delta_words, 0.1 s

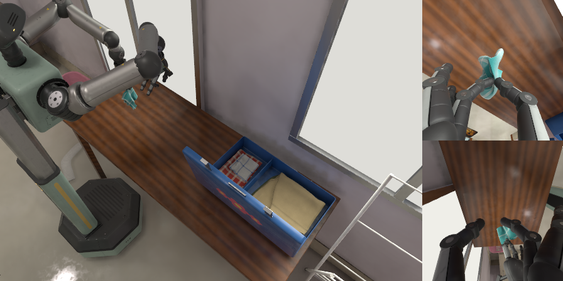R -254 1092 1181, -5 100 4, -66 -1 -75, 28, tips 0 -24 145, 23 102 129, 0 22 146, -23 102 129. L -467 1225 1282, 1 100 0, 100 -1 -4, 0, tips 0 12 145, 23 -77 145, 0 -5 147, -23 -78 145. Base. Camera 1452, 0 80 60, 100 0 0

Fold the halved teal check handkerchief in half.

R down 1 open 1t500500500i500500500m500501500r500500500 L up 5 ccw 4t500486493i500500500m500520489r500500500 B500500500
